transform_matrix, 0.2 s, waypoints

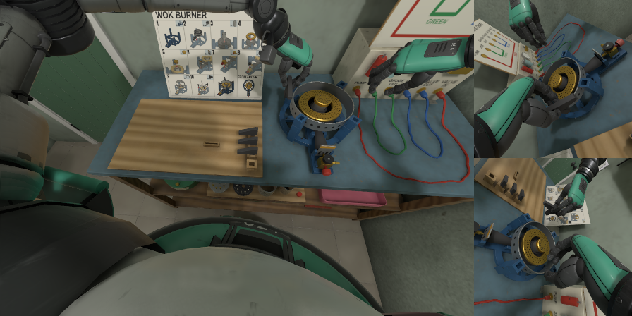R 536 -258 222, 34 -3 -94, 23 97 6, 19, tips 15 30 124, 24 64 125, 6 64 125, -10 40 66, -21 39 60. L 549 -26 194, 20 0 -98, -21 98 -4, 7, tips 15 -36 124, 24 -57 126, 7 -58 125, -10 -43 56, -22 -42 51. Base. Head 14 57. Camera 105 17 511, 45 13 -89, 24 -97 -2
right matrix: -0.910 0.233 0.344 0.536 0.238 0.971 -0.029 -0.258 -0.340 0.055 -0.939 0.222; gripper: 0.019; thumb: 0.015 0.030 0.124; index: 0.024 0.064 0.125; middle: 0.006 0.064 0.125; ring: -0.010 0.040 0.066; little: -0.021 0.039 0.060
left matrix: -0.956 -0.208 0.205 0.549 -0.212 0.977 0.000 -0.026 -0.200 -0.043 -0.979 0.194; gripper: 0.007; thumb: 0.015 -0.036 0.124; index: 0.024 -0.057 0.126; middle: 0.007 -0.058 0.125; ring: -0.010 -0.043 0.056; little: -0.022 -0.042 0.051
base: 0.000 0.000 0.000
head: 0.248 0.998

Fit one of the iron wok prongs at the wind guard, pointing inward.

right matrix: -0.910 0.233 0.344 0.536 0.238 0.971 -0.028 -0.258 -0.341 0.056 -0.938 0.223; gripper: 0.020; thumb: 0.015 0.029 0.125; ring: -0.010 0.040 0.065
left matrix: -0.905 -0.356 0.233 0.570 -0.360 0.933 0.023 -0.033 -0.226 -0.063 -0.972 0.196; gripper: 0.000; thumb: 0.016 -0.053 0.118; index: 0.022 -0.048 0.122; middle: 0.006 -0.051 0.122; little: -0.021 -0.041 0.052
